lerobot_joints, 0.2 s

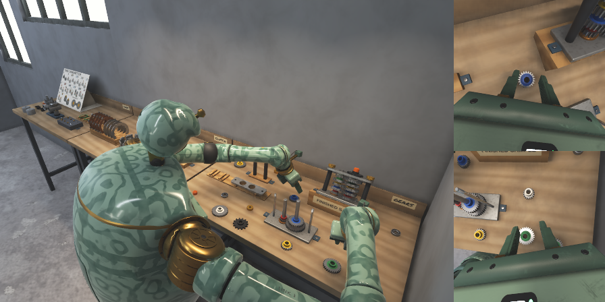R joints 77 57 -68 102 100 -78 -156, 570 -253 958, 39 32 -87, 64 -77 1, 41. L joints 77 17 -67 73 72 -91 -110, 670 87 918, 49 -7 -87, -14 -99 0, 41. Torso joints 297. Base. Camera -52 -618 1648, 42 76 -49, 87 -49 -2
{"right_j1.pos": 76.8, "right_j2.pos": 57.4, "right_j3.pos": -67.5, "right_j4.pos": 102.4, "right_j5.pos": 99.5, "right_j6.pos": -77.8, "right_j7.pos": -155.8, "right_grip.pos": 37, "left_j1.pos": 76.9, "left_j2.pos": 16.7, "left_j3.pos": -67.5, "left_j4.pos": 73.1, "left_j5.pos": 71.8, "left_j6.pos": -90.8, "left_j7.pos": -109.6, "left_grip.pos": 37, "t1.pos": 297.0, "forward.pos": 0.0, "left.pos": 0.0, "turn_left.pos": 0.0}

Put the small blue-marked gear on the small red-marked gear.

{"right_j1.pos": 76.7, "right_j2.pos": 57.4, "right_j3.pos": -67.5, "right_j4.pos": 102.4, "right_j5.pos": 99.5, "right_j6.pos": -77.8, "right_j7.pos": -155.9, "right_grip.pos": 37, "left_j1.pos": 76.6, "left_j2.pos": 16.5, "left_j3.pos": -67.6, "left_j4.pos": 72.6, "left_j5.pos": 71.5, "left_j6.pos": -90.2, "left_j7.pos": -109.9, "left_grip.pos": 37, "t1.pos": 297.1, "forward.pos": -0.1, "left.pos": -0.1, "turn_left.pos": 0.0}
